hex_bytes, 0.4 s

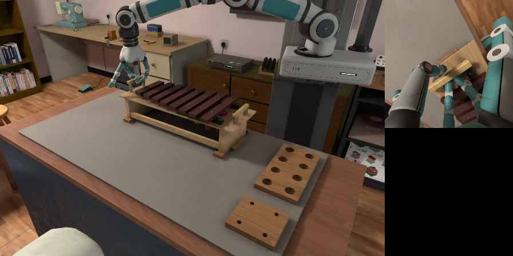R -237 406 1117, 3 100 9, 82 3 -57, 25, tips 0 -21 147, 109 -35 133, 12 17 146, -12 16 146, -110 -36 132. Base. Camera 571, 0 50 87, 100 0 0

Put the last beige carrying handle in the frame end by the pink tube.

8247E97197CF7287EBD688008008008087F67F080080080080180C8027F37FD7F4800800800
